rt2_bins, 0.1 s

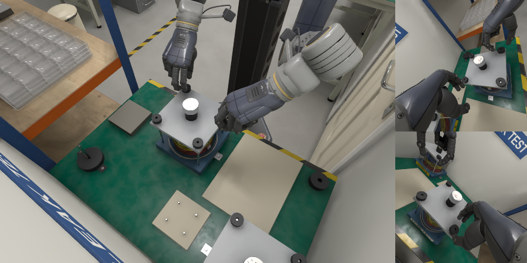R 371 -12 189, 6 1 -100, 97 23 7, 39, tips 15 20 124, 23 73 126, 6 74 125, -10 40 66, -21 39 59. L 449 197 233, 2 -3 -100, -63 78 -4, 39, tips 15 -20 124, 23 -74 125, 6 -74 126, -10 -41 66, -22 -39 60. Base. Camera 761 305 691, -44 -32 -84, -56 83 -2

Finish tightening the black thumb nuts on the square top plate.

0 128 128 128 128 128 142 152 128 128 128 128 128 128 128 128 128 128 128 128 128 128 128 122 135 130 129 128 142 151 128 128 128 128 128 128 128 128 128 128 128 128 128 128 128 128 128 128
